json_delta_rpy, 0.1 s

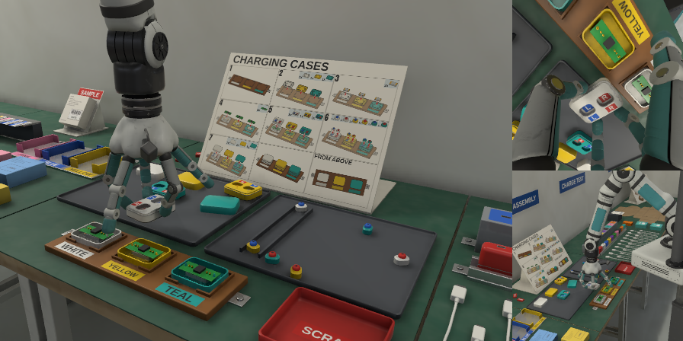R 407 243 63, 0 0 -100, -27 96 0, 55, tips 0 -37 147, 102 -33 137, 20 28 147, -20 28 147, -107 -35 134. Base. Camera 136 -395 370, 57 74 -35, 79 -61 2

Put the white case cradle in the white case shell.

{"arm": {"position": {"x": -6.8, "y": 1.7, "z": 0.0}, "rotation": {"roll": 0.0, "pitch": 0.0, "yaw": 7.1}, "grip": 0.25}}
